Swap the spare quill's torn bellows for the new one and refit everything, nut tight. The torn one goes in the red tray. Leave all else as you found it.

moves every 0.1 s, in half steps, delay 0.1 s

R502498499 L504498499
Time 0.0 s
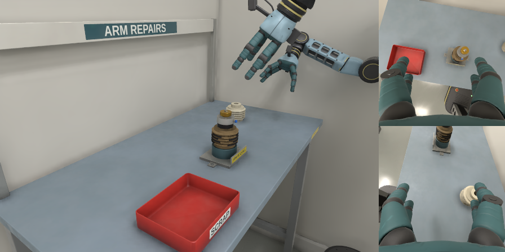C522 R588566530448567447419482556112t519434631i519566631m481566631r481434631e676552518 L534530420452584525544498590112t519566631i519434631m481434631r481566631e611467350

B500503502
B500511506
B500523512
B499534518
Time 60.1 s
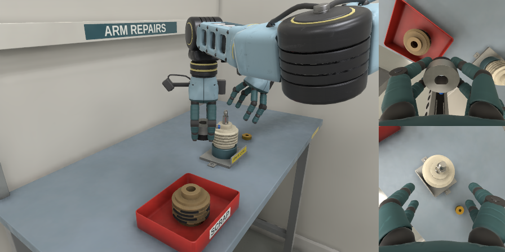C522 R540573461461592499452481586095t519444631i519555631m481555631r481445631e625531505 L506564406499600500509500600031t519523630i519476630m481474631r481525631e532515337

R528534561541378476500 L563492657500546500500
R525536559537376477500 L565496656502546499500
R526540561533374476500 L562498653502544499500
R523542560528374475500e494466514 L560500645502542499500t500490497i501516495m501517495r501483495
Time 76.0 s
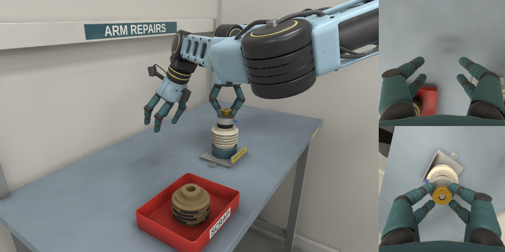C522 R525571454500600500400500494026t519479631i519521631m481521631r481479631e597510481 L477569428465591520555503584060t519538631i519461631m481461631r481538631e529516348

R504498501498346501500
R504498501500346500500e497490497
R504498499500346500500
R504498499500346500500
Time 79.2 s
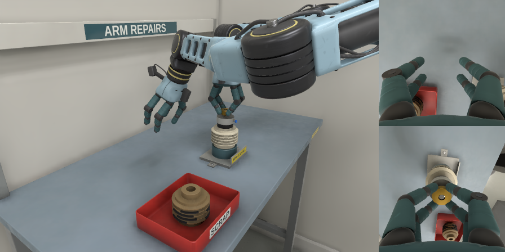C522 R525570454500600499582499443012t519486630i519514630m481514631r481485631e597508481 L477569428465591520555503584060t519538631i519461631m481461631r481538631e529516348

R504498501502654499500r500512495
R504498501500654500500t500507498i500490496
R504498501500654500500e498506494
R504498501500654500500
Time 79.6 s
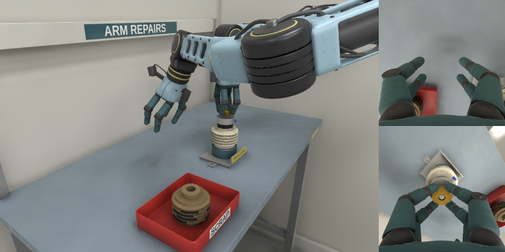C522 R525571454500600500508500400011t519486630i519514630m481514630r481486630e597508481 L477569428465591520555503584060t519538631i519461631m481461631r481538631e529516348

R504498501500654500500
R504498501500654500500e499502496
R504498501500654500500
R504498501500654500500
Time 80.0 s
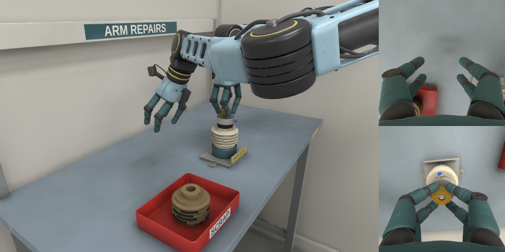C522 R525571454500600500420500440011t519487630i519514630m481514630r481486630e597509481 L477569428465591520555503584060t519538631i519461631m481461631r481538631e529516348

R504498501500654500500
R504498501500652500500
R504498501500652500500e498504494
R504498501500654500500
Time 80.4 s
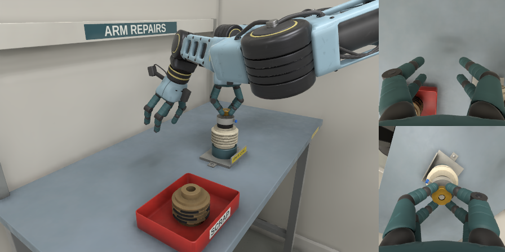C522 R525571454500600500401500513011t519486630i519514630m481514630r481486630e597511480 L477569428465591520555503584060t519538631i519461631m481461631r481538631e529516348

R504498501500654500500
R504498501500654500500
R504498501502654499500
R504498501502654499500e500504492
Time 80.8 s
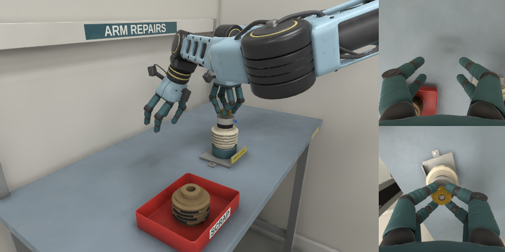C522 R525571454500600499447501585011t519486630i519514630m481514630r481486630e598512480 L477569428465591520555503584060t519538631i519461631m481461631r481538631e529516348

R504498501502654499500
R504496501500646500500
R504496501500604500500
R504498501500556500500
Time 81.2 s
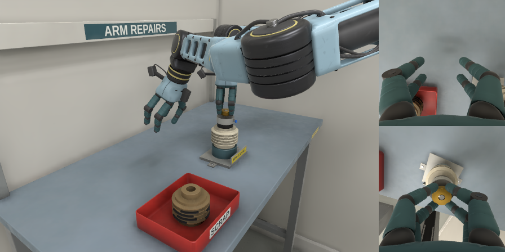C522 R525571454500600500532500595011t519486630i519514630m481514630r481486630e598513479 L477569428465591520555503584060t519538631i519461631m481461631r481538631e529516348

hold
Rt499504499i500494498m500492497r500508497
hold
hold
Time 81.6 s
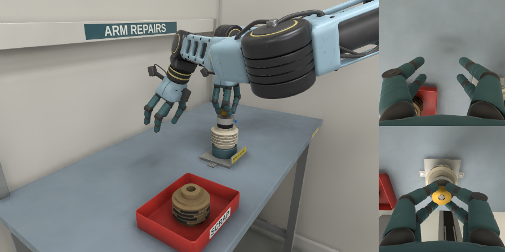C522 R525571454500600500554500584013t519485631i519515630m481515631r481485631e598514479 L477569428465591520555503584060t519538631i519461631m481461631r481538631e529516348

Rt500502499i500497499m500496499r500504499
Rt500501500i500499500m500499500r500501500
Rt500498500i500502500m500502500r500498500
Rt500496500i500504500m500504500r500496500
R504498501t500496500i500505500m500504500r500496500
hold
Rt500498500i500502500m500503500r500498500
Rt500498500i500502500r500498500
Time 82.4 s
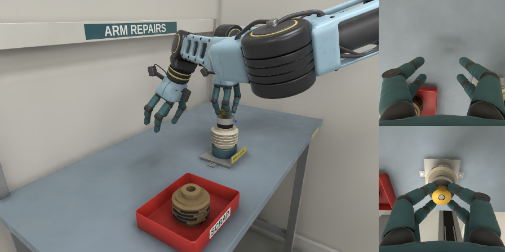C522 R525571454500600500554500584022t519481631i519520630m481520631r481480631e598514479 L477569428465591520555503584060t519538631i519461631m481461631r481538631e529516348

Rt500498500m500502500
Rt500498500
R504498501501474502500m500501500r500499500
R504498501501426502500i500501500m500501500
R504498501500384500500e496486499
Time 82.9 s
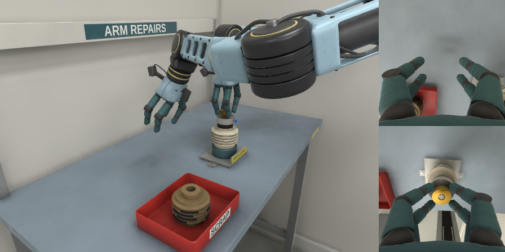C522 R525571454500600500548500588026t519479631i519521630m481521631r481479631e598514479 L477569428465591520555503584060t519538631i519461631m481461631r481538631e529516348

R504498501500358500500
R504498499500350500500
R504498499498348501500
R504498501498348501500
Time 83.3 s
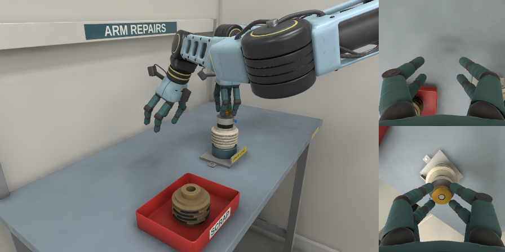C522 R525571454500600500460500592027t519479631i519521630m481522631r481479631e598512480 L477569428465591520555503584060t519538631i519461631m481461631r481538631e529516348

R504498501498346501500e496488499
R504498501500346500500
R504500501500346500500
R504498501500348500500
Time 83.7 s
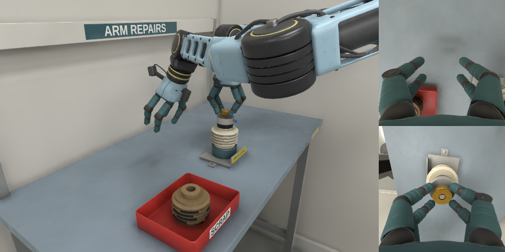C522 R525571454500600500404500527027t519479631i519521630m481522631r481479631e597511480 L477569428465591520555503584060t519538631i519461631m481461631r481538631e529516348

R504498501500348500500
R504498501498346501500e498490499
R504498501498346501500
R504498501498346501500
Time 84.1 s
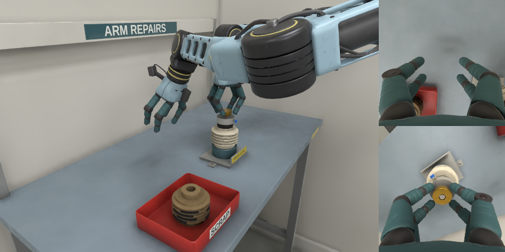C522 R525571454500600500418500442027t519479631i519521630m481522631r481479631e597509481 L477569428465591520555503584060t519538631i519461631m481461631r481538631e529516348

R504498499500346500500
R502498499501346502500
R502498499501346502500e497492497
R504500501500348500500
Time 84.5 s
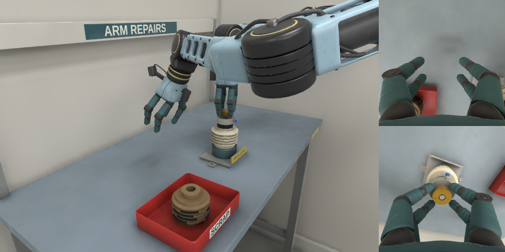C522 R525571454500600500493500400027t519479631i519521630m481522631r481479631e597509481 L477569428465591520555503584060t519538631i519461631m481461631r481538631e529516348

R504500501500348500500
R504498501500348500500
R504498501500346500500e499494496
R504498501500346500500
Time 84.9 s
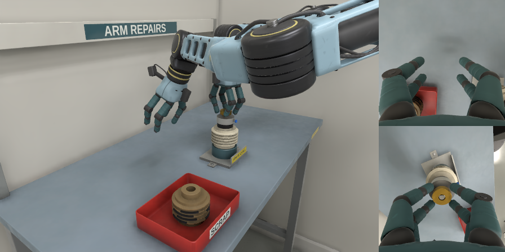C522 R525571454500600500565500424027t519479631i519521630m481522631r481479631e597508481 L477569428465591520555503584060t519538631i519461631m481461631r481538631e529516348

R504498501500346500500
R504498499498374501500
R504498499499420502500
hold
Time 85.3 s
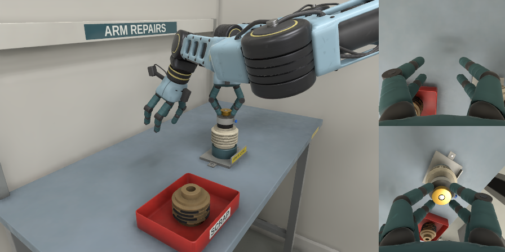C522 R525571454501600500600499499027t519479631i519521630m481522631r481479631e597507481 L477569428465591520555503584060t519538631i519461631m481461631r481538631e529516348

hold
R504498501500498500500
hold
hold
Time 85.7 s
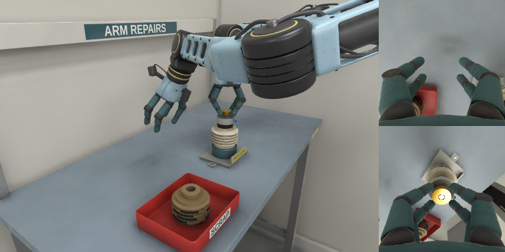C522 R525571454500600499600500505027t519479631i519521630m481522631r481479631e597508481 L477569428465591520555503584060t519538631i519461631m481461631r481538631e529516348

Rt500504500i500496500m500495500r500505500
hold
Rt500504500
Rt500504500i500497500m500495500r500505500
Rt500504500i500497500
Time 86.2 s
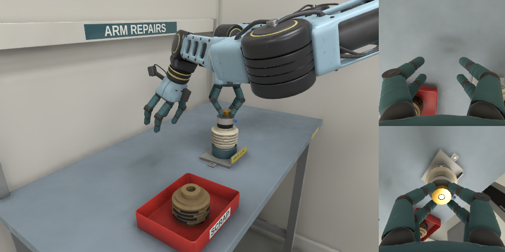C522 R525570454500600500600500504019t519483631i519518630m481517631r481483631e597508481 L477569428465591520555503584060t519538631i519461631m481461631r481538631e529516348

Ri500497501r500499500
R504500501t499500500i500501500r500502499
Rt500503498i500495498m500493497r500508497
Rt500506497i500491496m500489495r500513495
Rm500490496r500512496
R504498501500508500500e496494495
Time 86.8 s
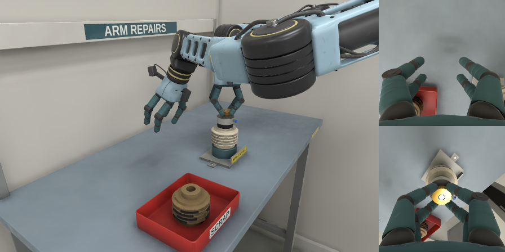C522 R525571454500600500600500504014t519485630i519515630m481514630r481485630e597508481 L477569428465591520555503584060t519538631i519461631m481461631r481538631e529516348

R504498501500550500500t500505499r500510497e496494495
R504498501500596500500
R504498501500632500500m500490497
R504498501500648500500t500506498i500490497m500489496r500511496
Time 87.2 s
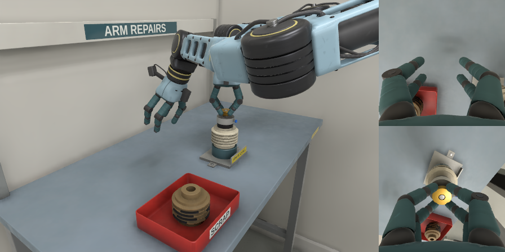C522 R525571454500600499596500472013t519486630i519515630m481514630r481486631e597507481 L477569428465591520555503584060t519538631i519461631m481461631r481538631e529516348

R504498501502652499500t500507497i500489496m500487495r500513495
R504498501502654499500r500514494e498500492
R504498501500654500500
R504498501500654500500i500489496
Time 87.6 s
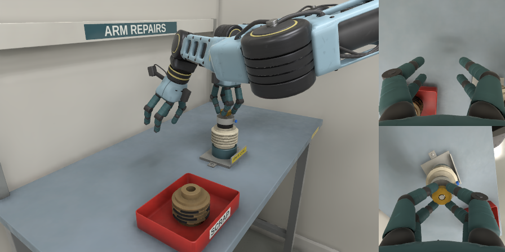C522 R525571454500600500540500408012t519487630i519515630m481514630r481486631e597508481 L477569428465591520555503584060t519538631i519461631m481461631r481538631e529516348

R504498501500654500500
R506498500500654500500
R506498500500654500500e499502496
R504498501500654500500
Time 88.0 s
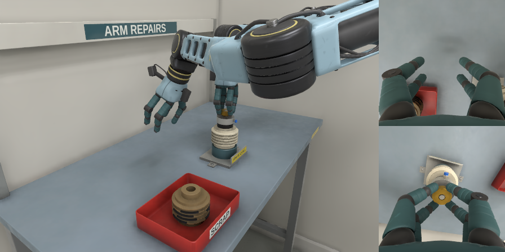C522 R525571454500600500454500411012t519487630i519515630m481514631r481486630e597509481 L477569428465591520555503584060t519538631i519461631m481461631r481538631e529516348

R504498501500654500500
R504498501500654500500
R504498501500652500500
R504498501500652500500e498504494
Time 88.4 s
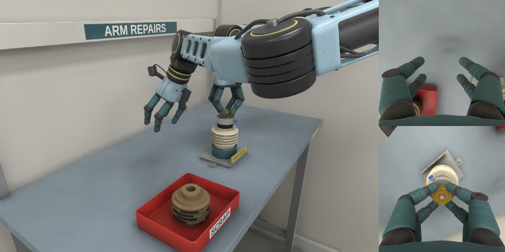C522 R525571454500600500402500480012t519487630i519515630m481513630r481486630e597510480 L477569428465591520555503584060t519538631i519461631m481461631r481538631e529516348

R504498501500654500500
R504498501500654500500
R504498501500654500500
R504498501500654500500e499502496
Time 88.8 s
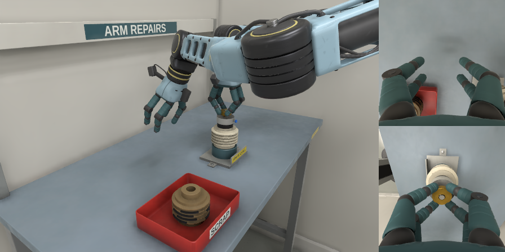C522 R525571454501600500422501563012t519487630i519515630m481513630r481486630e597511480 L477569428465591520555503584060t519538631i519461631m481461631r481538631e529516348

R504498501500654500500
R504498501500654500500
R504498501500654500500
R504498501502646499500
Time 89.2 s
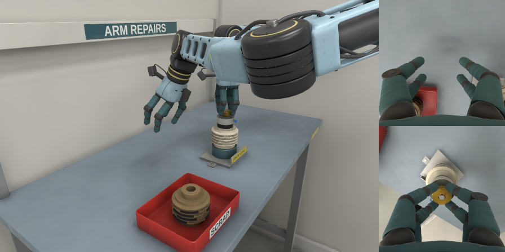C522 R525571454500600499511501599012t519487630i519515630m481513630r481486630e598513480 L477569428465591520555503584060t519538631i519461631m481461631r481538631e529516348

R504498501502604499500
hold
R504498501501520502500t499506498i501489496m501487494
hold
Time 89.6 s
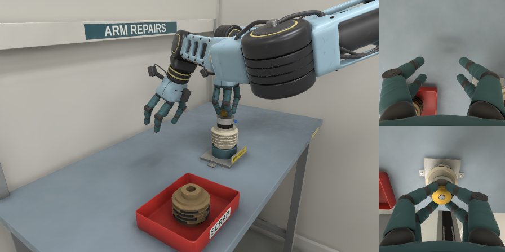C522 R525571454501600500553500585012t519487630i519515630m481513630r481486630e598514479 L477569428465591520555503584060t519538631i519461631m481461631r481538631e529516348

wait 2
Rt500503499i500494498m500493498r500507498
Rt500501500i500501500m500500501r500501500
Rt500498500i500502500m500502500r500498500
Rt500496500i500504500m500504500r500496500
Rt500495500i500504500m500504500r500496500
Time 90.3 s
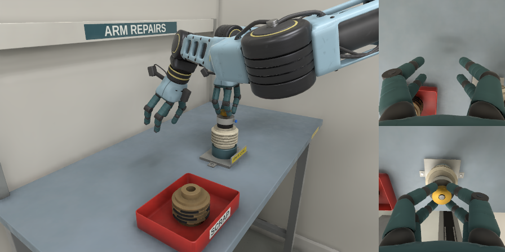C522 R525571454500600500554500584016t519484630i519517630m481515631r481484631e598514480 L477569428465591520555503584060t519538631i519461631m481461631r481538631e529516348

Rm500503500
Rt500498500i500501500
Rt500499500i500501500m500503500r500497500
R504498501500474500500t499498501i500502501m500503500
R504498501500426500500m500503500
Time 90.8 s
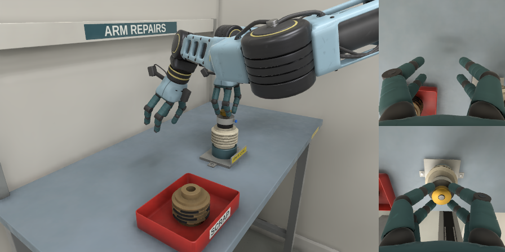C522 R525571454500600500554500584023t519480630i519520630m481519631r481480631e598514480 L477569428465591520555503584060t519538631i519461631m481461631r481538631e529516348

R504498501500382500500e496486499
R504498501500358500500t500499500
R504498501500350500500
R504498501498348501500
